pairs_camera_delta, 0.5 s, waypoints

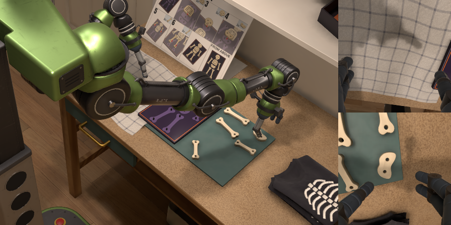R 341 47 1860, 11 59 80, 72 -61 35, 67, tips 0 -43 146, 12 41 147, -12 42 147. L -145 -177 1966, -8 68 73, 78 50 -38, 126, tips 0 75 145, 12 -74 147, -12 -74 147. Base. Camera 2248, 7 -67 -73

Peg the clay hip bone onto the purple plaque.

R: position x=-3 y=-2 z=+5 rotation rx=+3.7 ry=+22.1 rz=+31.6 grip=+1 thumb thumb_x=+0 thumb_y=+0 thumb_z=+0 index index_x=+0 index_y=+0 index_z=+0 middle middle_x=+0 middle_y=+0 middle_z=+0 | L: position x=+0 y=+0 z=+0 | base forward=+0 left=+0 turn_left=+0.0
